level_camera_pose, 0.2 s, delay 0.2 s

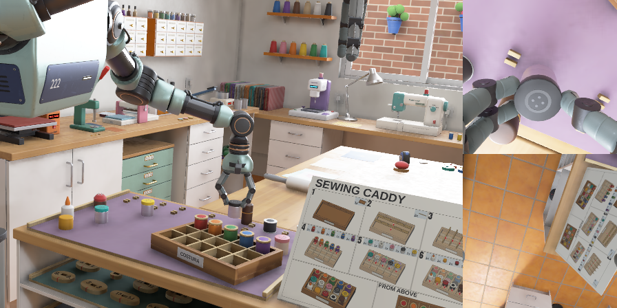R 204 22 1004, 0 100 0, 16 0 99, 126, tips 0 -75 146, 12 74 147, -12 74 147. L 48 500 1657, 0 100 0, -100 0 6, 33, tips 0 25 145, 12 -25 146, -12 -25 147. Base. Camera 1436, 2 21 98, 100 -7 0
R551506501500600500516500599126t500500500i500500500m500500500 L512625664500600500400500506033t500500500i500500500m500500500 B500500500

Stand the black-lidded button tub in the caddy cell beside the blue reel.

L517616645500600500401500516018t500487496i500509497m500511497
